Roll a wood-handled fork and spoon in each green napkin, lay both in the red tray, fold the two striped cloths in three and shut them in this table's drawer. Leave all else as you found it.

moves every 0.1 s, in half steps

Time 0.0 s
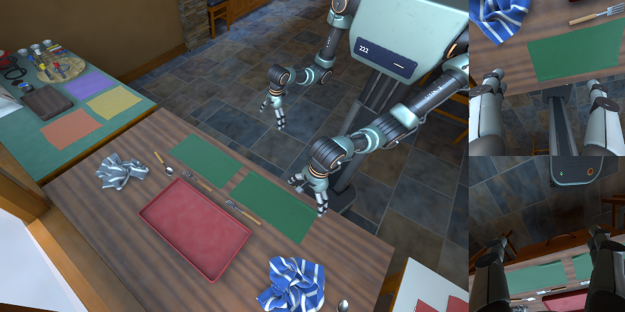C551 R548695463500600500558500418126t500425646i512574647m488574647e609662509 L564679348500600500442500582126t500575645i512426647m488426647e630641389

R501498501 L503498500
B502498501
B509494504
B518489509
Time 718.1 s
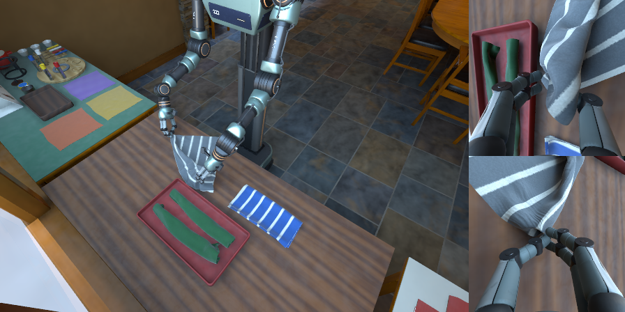C551 R417729468510581442444456429000t500497643i512506646m488503646e456656563 L468721394452586485556543570016t500517646i512484647m488485647e539648466

Lt500505500
L501498502
hold
hold
Lt500503500i500497500m500497500
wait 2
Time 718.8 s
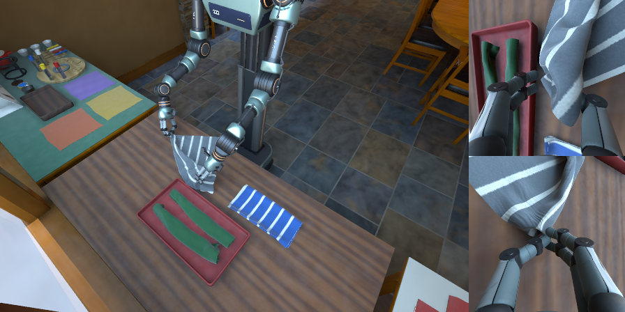C551 R417729468510581442444456429000t500497643i512506646m488503646e456656563 L468721394452586485556543570026t500522645i512479647m488479647e539648466

hold
Lt500503500i500496500m500496500
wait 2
Lm500499500
Lt500502500i500499500m500499500
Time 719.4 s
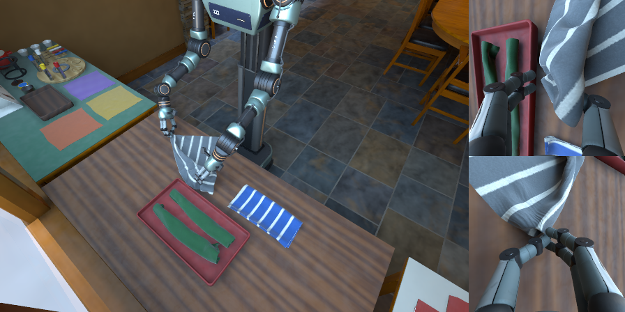C551 R417729468510581442444456429000t500497643i512506646m488503646e456656563 L468721394452586485556543570035t500526645i512474647m488475647e539648466

L504494502m500499500
L506486501t500503500i500498500m500498500
L510478500t500502500m500498500
L514470499t500502500i500497500m500497500
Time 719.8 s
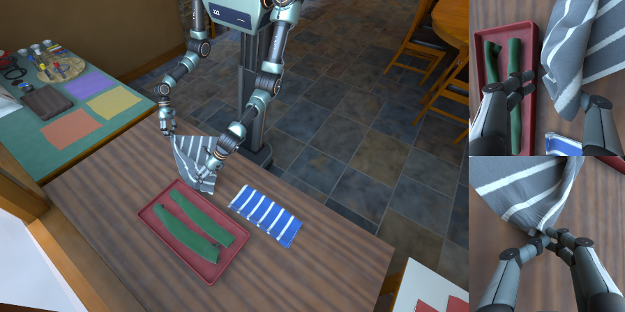C551 R417729468510581442444456429000t500497643i512506646m488503646e456656563 L469719394452587485556543570039t500529645i512473647m488473647e540648467

L520464500
L522460498t500502500i500497500m500497500
L523458500t500502500
L521458501t500503500i500497500m500497500
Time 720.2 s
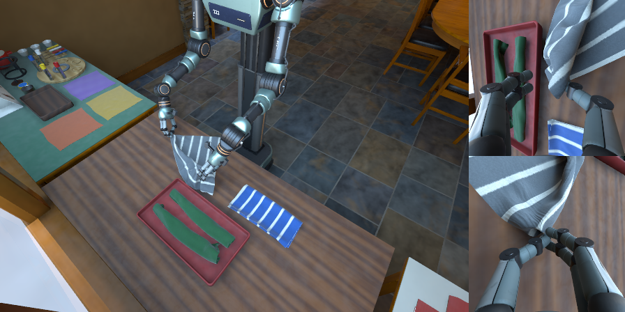C551 R417729468510581442444456429000t500497643i512506646m488503646e456656563 L474711393452586485556544570044t500531646i512470647m488470647e545650468

L524464504
L522466506t500503500i500498500m500497500
L520474510m500498500
L518482514t500501500m500500499
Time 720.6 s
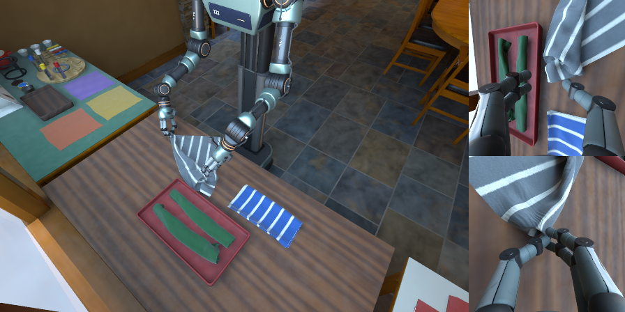C551 R417729468510581442444456429000t500497643i512506646m488503646e456656563 L478705394452586485556544570049t500534645i512468647m488467647e550650469

L514492522501500502500
L512498534502502503500t500499500i500501500m500501500
L509500551504504505500
L508502565504504505500
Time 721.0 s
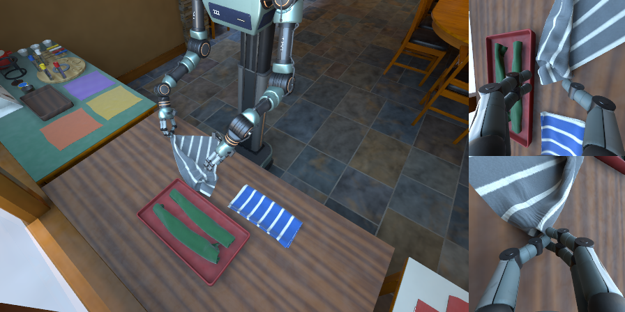C551 R417729468510581442444456429000t500497643i512506646m488503646e456656563 L480705400450586487556543570048t500533645i512468647m488468646e555652473

L505504578504502505500t500496499i500504499m500503500
L504506586504502505500t500498500i500502499m500502500
L503508594505502503500t500495499i500504499m500504499
L502508597505504503500t500499500i500501500m500502500
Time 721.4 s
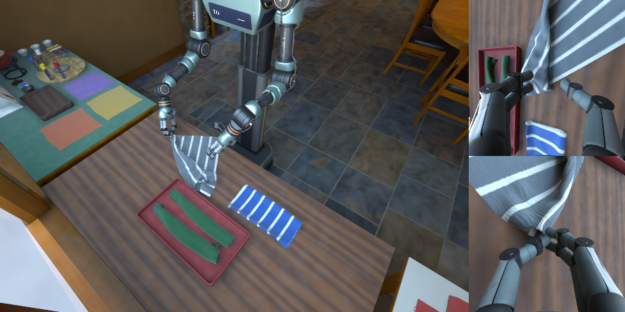C551 R417729468510581442445456429000t500497643i512506646m488503646e456656563 L481706420448585490556543571042t500530645i512471646m488471646e561656486

L501508596505504503500t500497500i500502500m500503500
L503510594504504505500t500501500i500499500m500499500
R501498502 L502512587505502506500t500497500i500502500m500502500
L504514583505502506500t500500501i500500501m500501500
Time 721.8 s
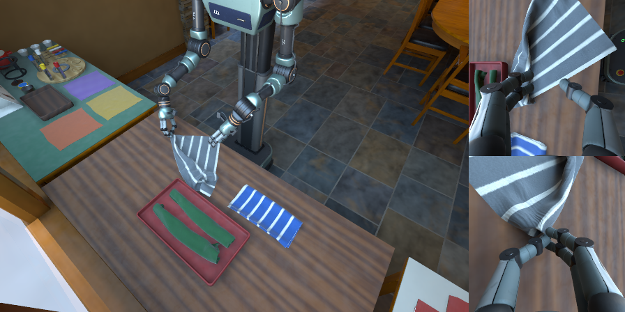C551 R417729468510581442444456429000t500497643i512506646m488503646e456656563 L481708436445583494556543571040t500529645i512472646m488472646e564657502

L504514576502504506500t500497500i500503500m500503500
L504518573499504506500t500501500i500501500m500500501
L501524573498502507500
L502530574498502507500t500501500
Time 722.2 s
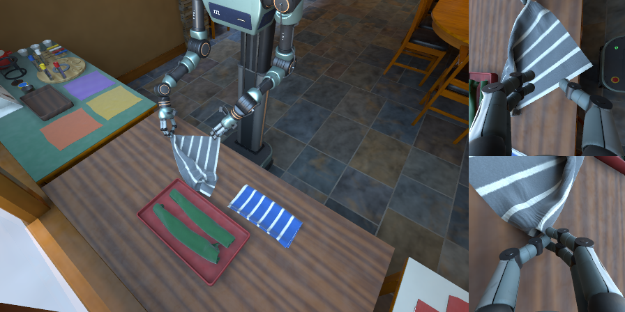C551 R417729468510581442444456429000t500497643i512506646m488503646e456656563 L482713454441580495555545570038t500528645i512474646m488473647e565655517

L503534572495502507500m500500499
L503538569495502507500m500502499
L504540563498502507500t500499500m500501499
L504536553498502507500t500501500
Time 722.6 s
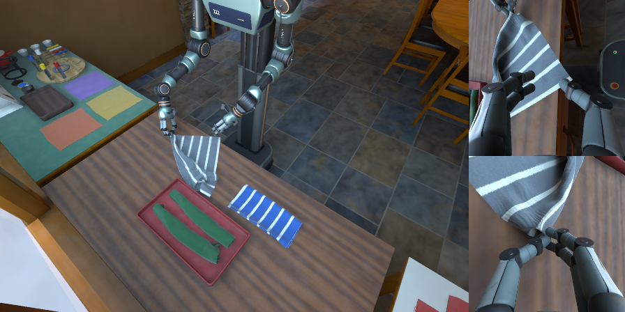C551 R417729469510581442444456429000t500497643i512506646m488503646e456656563 L482721467437577494554550568038t500528645i512474646m488474646e564651530

L506534541498502507500t500497500i500503500m500502500
L506532531496502508500t500495499i500504499m500503499
L508528519488502514500t500496500i500503500m500502500
L508526514481500518500t500501500i500498500m500499500
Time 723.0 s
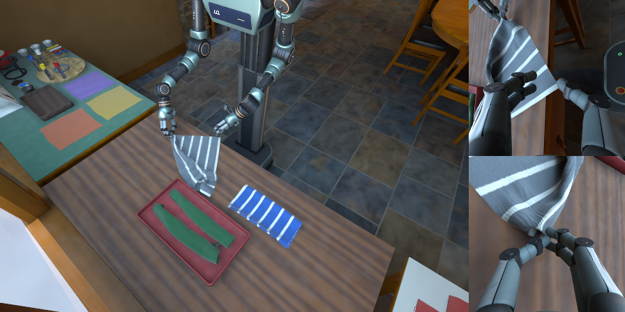C551 R417729468510581442444456429000t500497643i512506646m488503646e456656563 L483728472431572490551558564031t500524645i512476646m488476646e566649534

L509524511475500520500t500504501i500496501m500496501
L506522508476500519500
L504526502484498512500t500503500
L499526496
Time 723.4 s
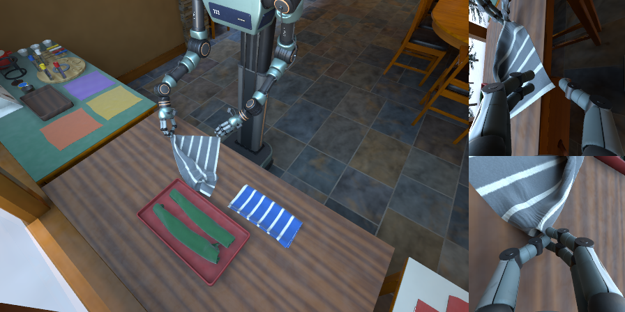C551 R417729468510581442444456429000t500497643i512506646m488503646e456656563 L484733473424562480544571556039t500529645i512473647m488472647e568649534

L493522491t500501500
L491516489
L490510487
L490502487
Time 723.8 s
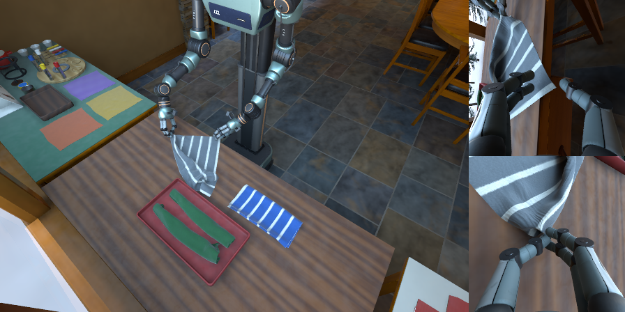C551 R417729468510581442444456429000t500497643i512506646m488503646e456656563 L482736471424562480543571556040t500529645i512473647m488472647e566651531

L490500487
L488498484
L485498481
L486498483
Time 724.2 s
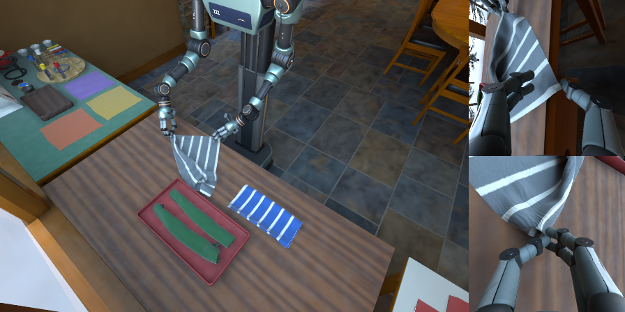C551 R417729468510581442444456429000t500497643i512506646m488503646e456656563 L479736467424562480544571556040t500529645i512473647m488472647e564652528

L491498489
hold
hold
hold
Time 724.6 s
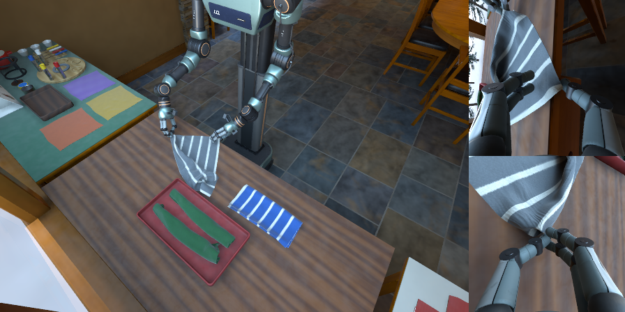C551 R417729468510581442444456429000t500497643i512506646m488503646e456656563 L478736466424562481544571556040t500529645i512473647m488472647e563653527

L502494503i500501500m500501500
L504492505t500496499i500504499m500503499
L504492505t500497500i500503500m500503500
L504492505t500495499i500504499m500504499
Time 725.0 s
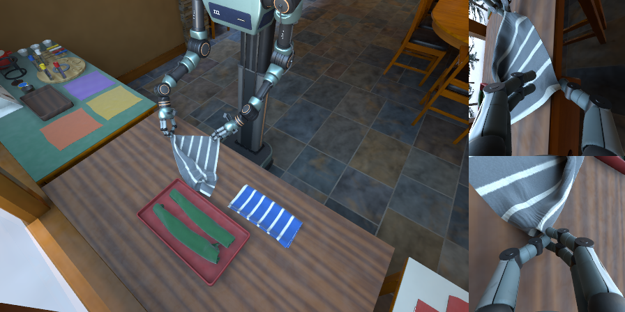C551 R417729468510581442444456429000t500497643i512506646m488503646e456656563 L478735466424562480544571556035t500527645i512475647m488474646e564652528

L504490502t500489497i500509498m500508498
L504490502t500496500i500504500m500504500
L502490503t500498501m500503501
L502490503t500499500i500501500m500501500
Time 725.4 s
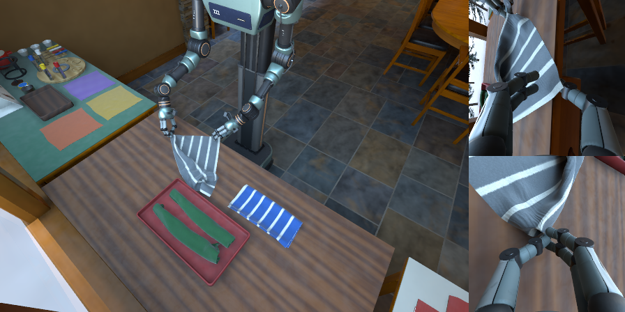C551 R417729468510581442444456429000t500497643i512506646m488503646e456656563 L479733467424562481544571556025t500521645i512480646m488479646e565652529

L501490502t500491497i500508498m500507498
L500490500t500497501i500504501m500504501
L500488500t500499502i500502501m500502501
L500488500t500500502i500501501m500502501
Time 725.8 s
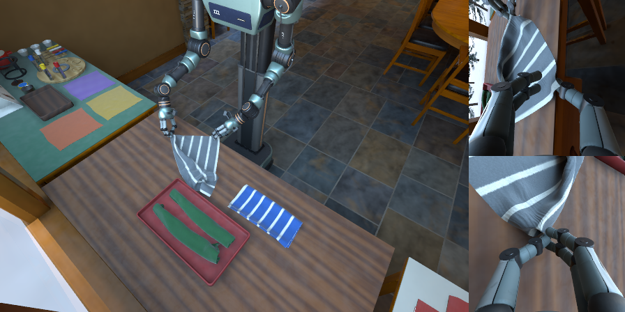C551 R417729468510581442444456429000t500497643i512506646m488503646e456656563 L479731467424562481544571556017t500517645i512484647m488483646e565651530

L500490500t500498499i500503499
L500494500t500491497i500508498m500507498
Lt500498500i500501500m500501500
Lt500494498i500505498m500505498
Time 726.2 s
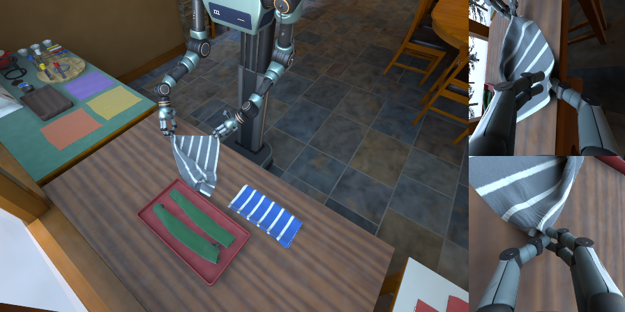C551 R417729468510581442444456429000t500497643i512506646m488503646e456656563 L478730466424562481544571556007t500512644i512489646m488487646e565651530

Lt500502502i500499501m500499501
Lt500497499i500503499m500503499
L501500502t500503501i500497501m500497501
L500502503t500496499i500502500m500503500
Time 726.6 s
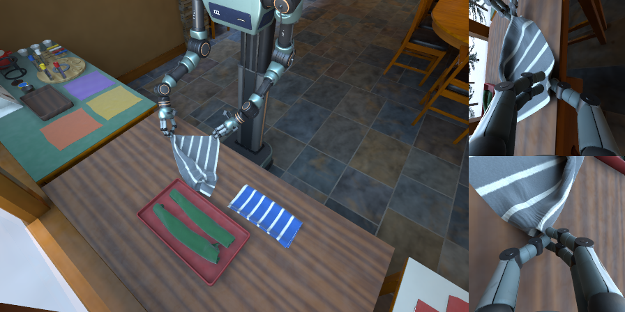C551 R417729468510581442444456429000t500497643i512506646m488503646e456656563 L478731466424562481544571556006t500512644i512489645m488488645e565651530

L500502503t500500501i500500501m500500501
L500502503i500502501m500503501
L500502503t500497499i500503499m500503499
Lt500500501i500501500m500502500
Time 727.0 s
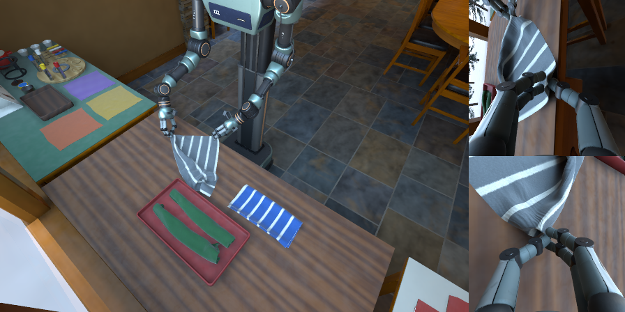C551 R417729468510581442444456429000t500497643i512506646m488503646e456656563 L478731467424562481544571556002t500510644i512491646m488490646e564651530

Lt500496499i500504499m500503499
Lt500500501i500501501m500501501
L501500502t500497501i500503501m500503501
Li500503501m500503501
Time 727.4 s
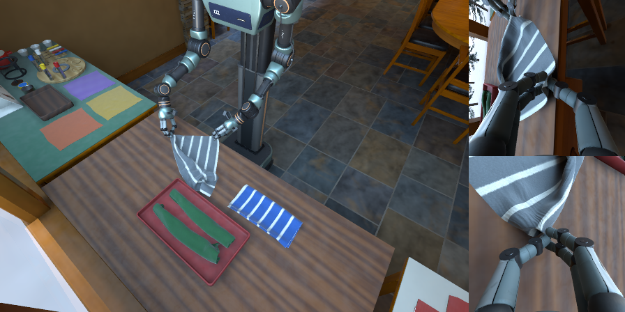C551 R417729468510581442444456429000t500497643i512506646m488503646e456656563 L478732467424562481544571556000t500508645i512493647m488492647e564651530

Lt500496500i500505500m500505500
Lt500495500i500505500m500505500
Li500506500m500506500
Lt500497499i500503499m500503499
Lt500488494i500510495m500511495
Lt500479489i500516491m500517491
Lt500476486i500519490m500520490
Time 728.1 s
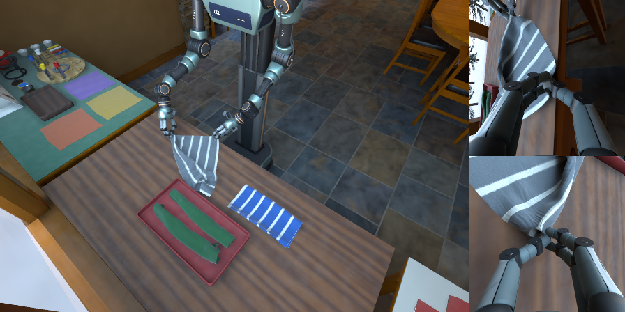C551 R417729468510581442444456429000t500497643i512506646m488503646e456656563 L478732467424562481544571556000t500505646i512497647m488495647e564651530

hold
hold
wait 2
R500494520497502502500
R498492537497502505500
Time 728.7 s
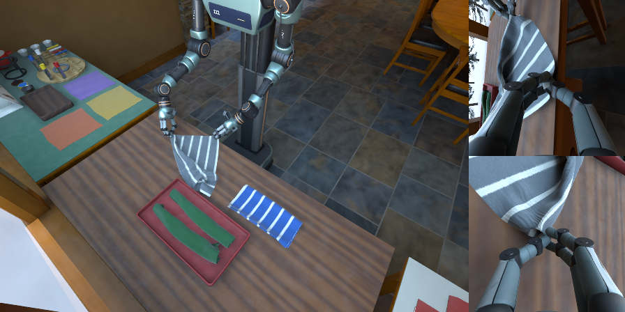C551 R417728469510580441444456430000t500497643i512506646m488503646e457657564 L478732467424562481544571556000t500505646i512498647m488496647e564651530

R497492548498502507500 L501498502
R497490548498502507500
R500492546498502507500
R501494543498502507500
